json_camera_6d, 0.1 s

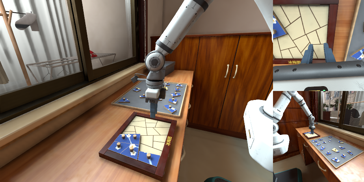R 75 95 564, 2 93 37, 32 -35 88, 26. Camera 369, -3 -93 -37
{"arm": {"position": [0.075, 0.095, 0.564], "rotation": [-0.946, -0.099, 0.309, 0.324, -0.353, 0.878], "gripper": 0.026}}

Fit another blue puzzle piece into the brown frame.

{"arm": {"position": [0.118, 0.074, 0.614], "rotation": [-0.966, -0.063, 0.252, 0.257, -0.362, 0.896], "gripper": 0.026}}
